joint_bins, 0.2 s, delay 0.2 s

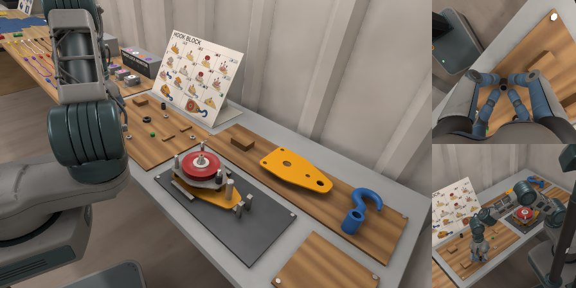R joints 5 -89 41 87 0 52 65, 276 430 29, 0 0 -100, 95 31 0, 30, tips 0 -24 158, 24 0 158, 0 24 157, -24 0 157. Torso joints 580. Base. Camera 252 -461 540, 38 70 -60, 90 -44 5

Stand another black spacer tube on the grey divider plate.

128 128 128 128 128 128 128 32 128 132 128 124 128 128 128 124 128 132 128 128 128 128 128 128
